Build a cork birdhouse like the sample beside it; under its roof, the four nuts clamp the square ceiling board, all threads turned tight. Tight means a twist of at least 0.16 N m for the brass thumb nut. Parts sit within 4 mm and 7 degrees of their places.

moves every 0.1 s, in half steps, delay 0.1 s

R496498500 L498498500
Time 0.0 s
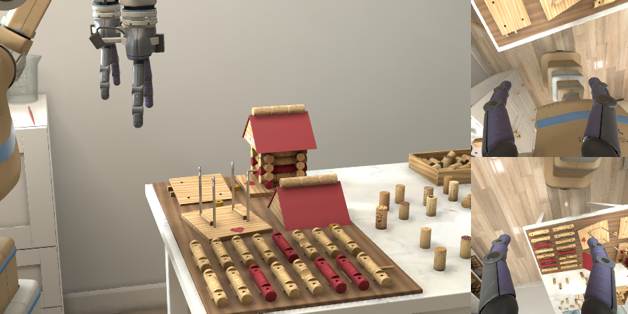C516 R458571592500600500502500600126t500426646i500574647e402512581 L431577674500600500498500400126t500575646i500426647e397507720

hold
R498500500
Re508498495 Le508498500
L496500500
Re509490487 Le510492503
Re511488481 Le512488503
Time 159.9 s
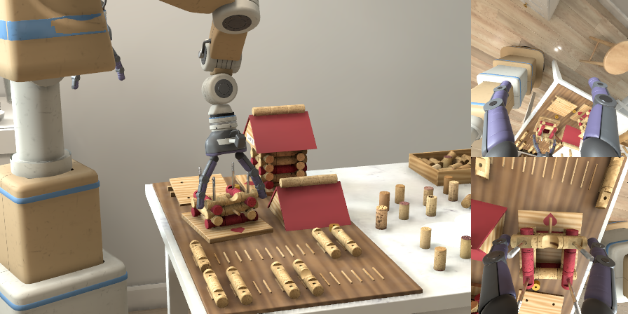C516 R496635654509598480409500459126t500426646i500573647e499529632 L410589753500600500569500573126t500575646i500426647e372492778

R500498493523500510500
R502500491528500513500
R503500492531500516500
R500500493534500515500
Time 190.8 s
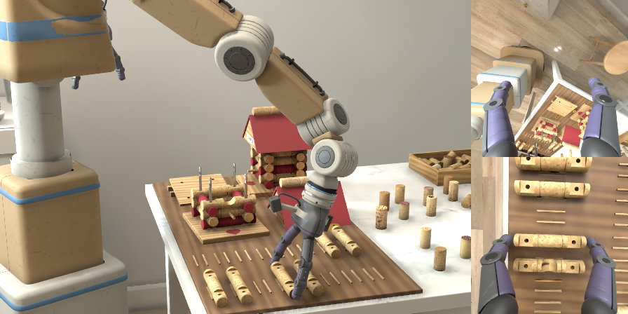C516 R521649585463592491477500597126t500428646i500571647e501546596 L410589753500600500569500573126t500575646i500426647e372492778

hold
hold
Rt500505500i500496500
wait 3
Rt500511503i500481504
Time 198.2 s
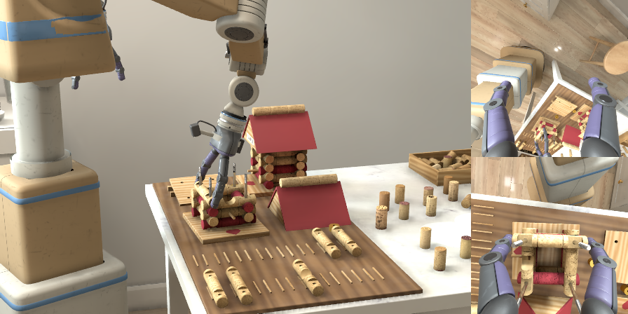C516 R483633658465593488469500595122t500431647i500570648e502533625 L410589753500600500569500573126t500575646i500426647e372492778

Rt500498500i500499500
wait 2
R498494499i500501500
R498476499
R498452496
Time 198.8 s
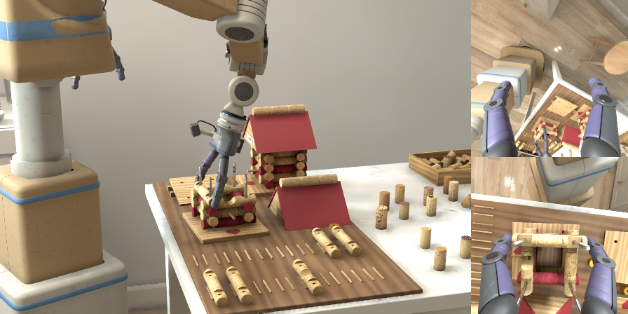C516 R482631658465593488469500595124t500429647i500570647e502532624 L410589753500600500569500573126t500575646i500426647e372492778

R501424488i500501499
R504410475t500500499
R511426446499502502500e534452441
R517456418
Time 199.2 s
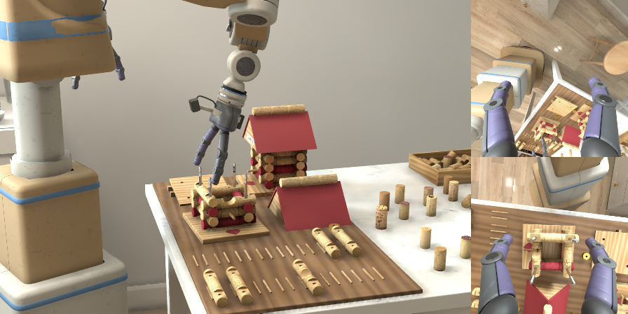C516 R484616653465593489470500595124t500429646i500570647e509523615 L410589753500600500569500573126t500575646i500426647e372492778

R521484398500504503500t500499500
R522502397
R522510394499502502500
R522510394
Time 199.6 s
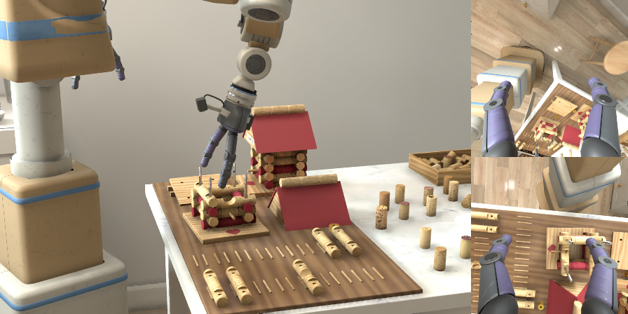C516 R489615631464593490472500596126t500428646i500571647e513520594 L410589753500600500569500573126t500575646i500426647e372492778

R519510397500502500500
R521510396500504500500
R521510398
R521510396498502499500e485486434
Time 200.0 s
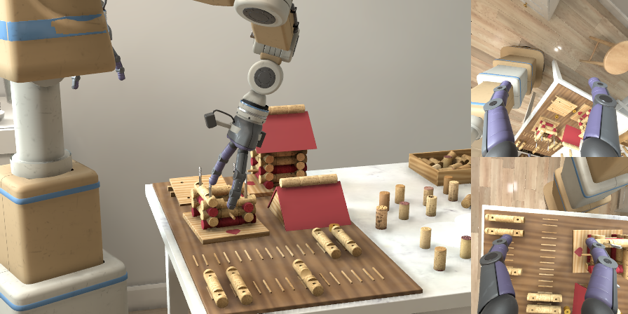C516 R493618609464593491474499597126t500428646i500571647e510519575 L410589753500600500569500573126t500575646i500426647e372492778

R521510396498502499500
R521512398500504500500
R519526404
R517544413498502499500
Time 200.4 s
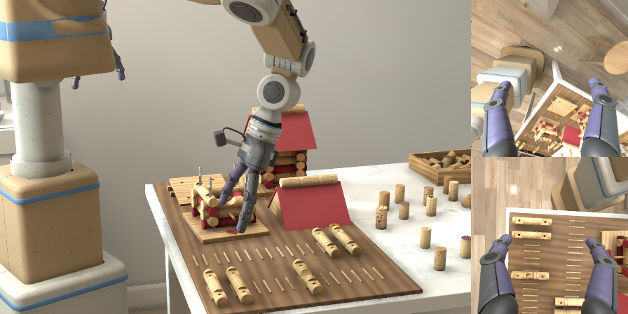C516 R498622588463593492476499597126t500428646i500571647e506517562 L410589753500600500569500573126t500575646i500426647e372492778

R513566440498502499500
R506578469
R500564490
R497544498
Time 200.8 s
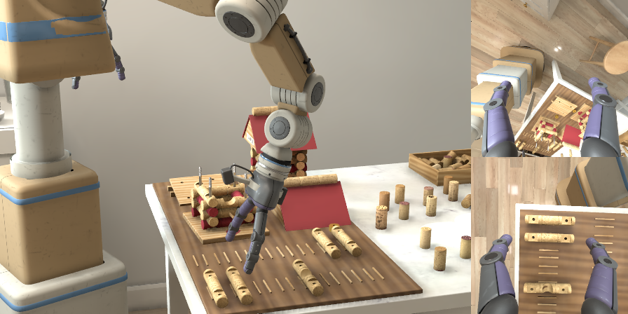C516 R500637579463592492477500597126t500428646i500571647e505525565 L411589753500600500568500573126t500575646i500426647e372492778

R496520502
R497504500 L496498499
hold
hold
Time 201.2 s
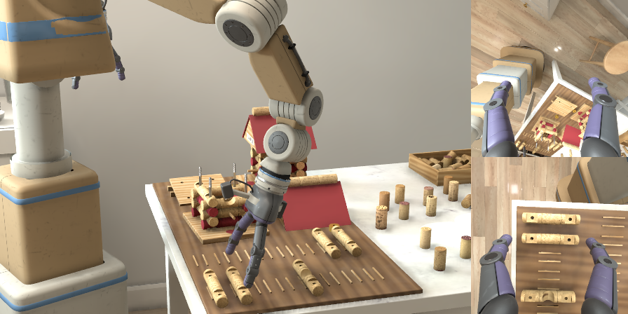C516 R500640579464593492477500597126t500428646i500571647e505527566 L410589753500600500569500573126t500575646i500426647e372492778

hold
hold
R498496503
hold
R498496503
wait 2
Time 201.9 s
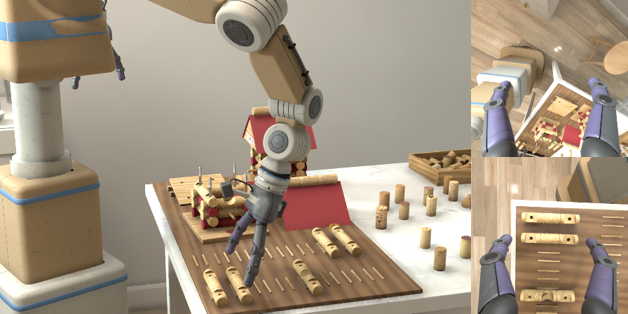C516 R500640580464593492477500597126t500428646i500571647e505527567 L410589753500600500569500573126t500575646i500426647e372492778

hold
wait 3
R497510500
R497526500
R496532499
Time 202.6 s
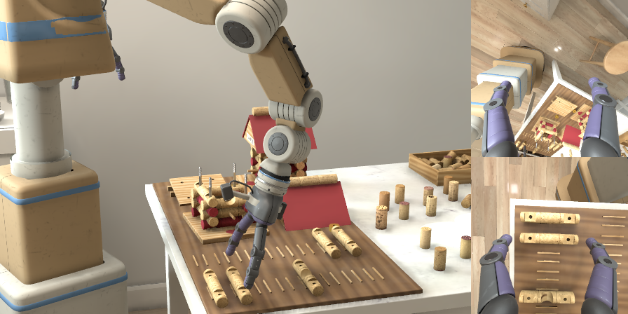C516 R500643580463593492477500597126t500428646i500571647e505529568 L410589753500600500569500573126t500575646i500426647e372492778

R497532500
R498528499
R498522499
hold
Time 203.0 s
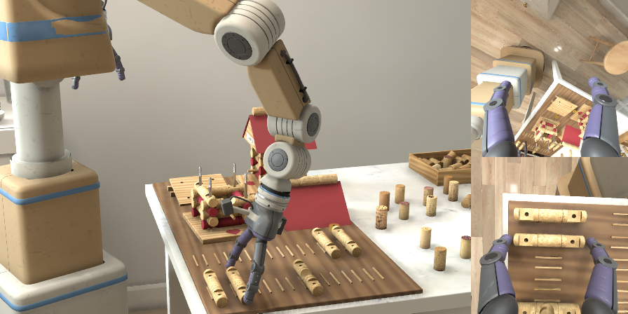C516 R500649580463593492477500597126t500428646i500571647e504534572 L410589753500600500569500573126t500575646i500426647e372492778

R497502500
R497498500
hold
Rt500505500i500495500
hold
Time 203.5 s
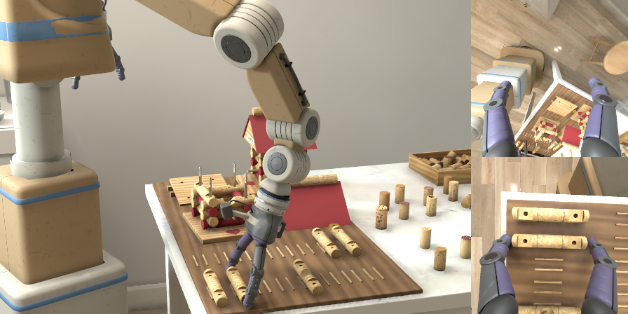C516 R500650580464593492477500597118t500432646i500567646e504535572 L410589753500600500569500573126t500575646i500426647e372492778

Rt500505500i500495500
Rt500501500i500499500
Rt500512503i500479504
Rt500526504i500458502
R497494500t500538502i500442496
R498474503i500444496e508480496
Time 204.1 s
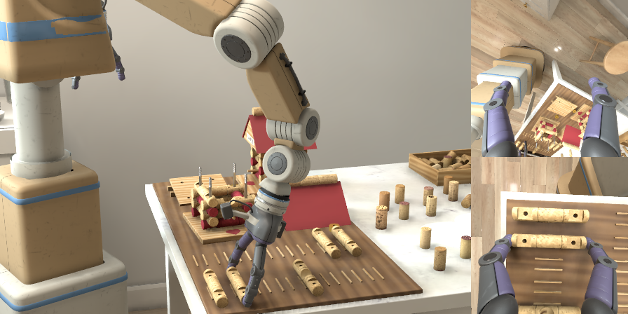C516 R500649580464593492477500597113t500434647i500564647e504535572 L410589753500600500569500573126t500575646i500426647e372492778

R499454512t500539501i500443495e511464488
R502446544500498500500e515466504
R503446577e518476526
R504450595e520482543
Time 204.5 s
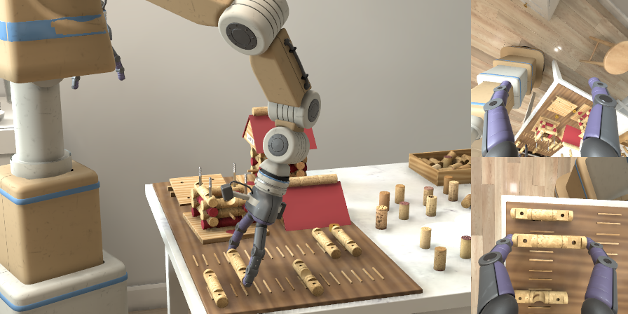C516 R501640589464593491476500597113t500435647i500565647e507528572 L410589753500600500568500573126t500575646i500426647e372492778

R505452601500498500500
R503452600500496500500
R501452598
R503454600499498502500
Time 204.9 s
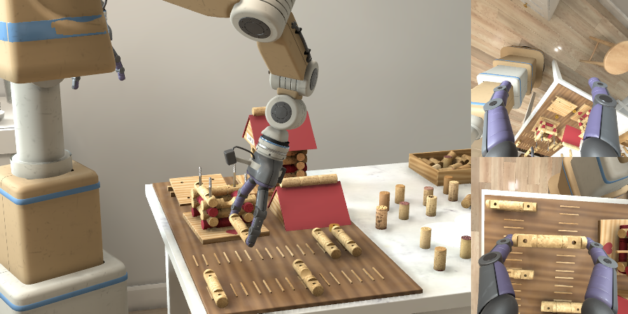C516 R502630610464593491474500597113t500435647i500565647e511525583 L410589753500600500569500573126t500575646i500426647e372492778

R503454602500498500500
R503452602500496500500
R503454600
R503454600
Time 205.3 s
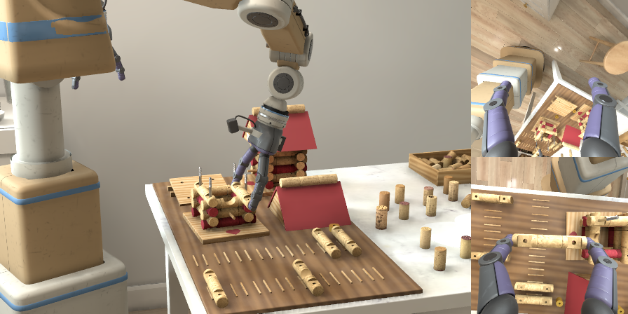C516 R503620632464593490472500596113t500435647i500565647e512522600 L410589753500600500569500573126t500575646i500426647e372492778

R503454597500498500500e491476596
R503454597500496500500e482466604
R504456598e471470608
R505470594500498500500
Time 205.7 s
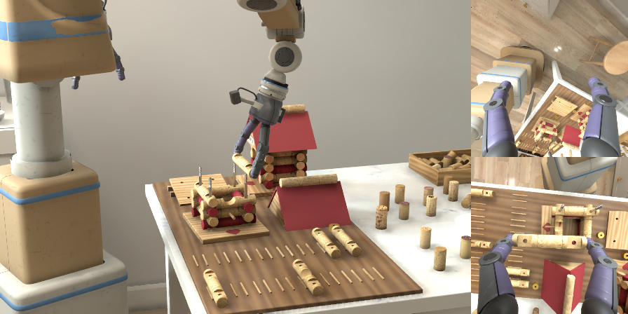C516 R504611653464593489471500596113t500435647i500565647e509516620 L410589753500600500569500573126t500575646i500426647e372492778

R502490584
R499512554503498500500
R499526522
R502522501
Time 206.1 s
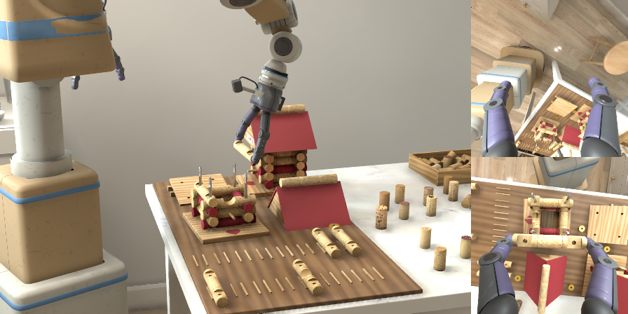C516 R505613666464593489469500595113t500435647i500565647e499519637 L410589753500600500569500573126t500575646i500426647e372492778

R499508494
hold
hold
hold
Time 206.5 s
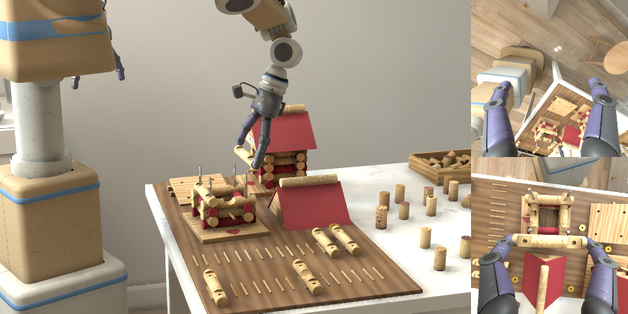C516 R505614666464593489469500595113t500435647i500565647e499521638 L410589753500600500569500573126t500575646i500426647e372492778

hold
R498496493
R496496489
hold
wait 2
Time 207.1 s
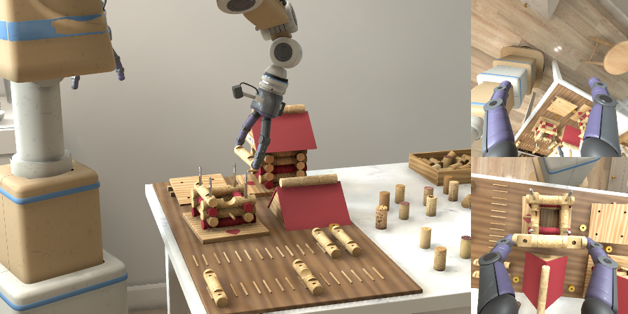C516 R505614666464593489469500595113t500435647i500565647e500520636 L410589753500600500569500573126t500575646i500426647e372492778

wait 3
R486504489
R475510486
R477514488
R483514492
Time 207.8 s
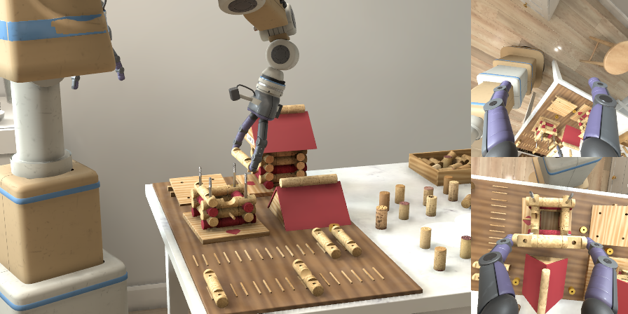C516 R502616664464593489469500595113t500435647i500565647e501521633 L410589753500600500569500573126t500575646i500426647e372492778

R489512494500500500500
R495510496
R497510498
R498508496
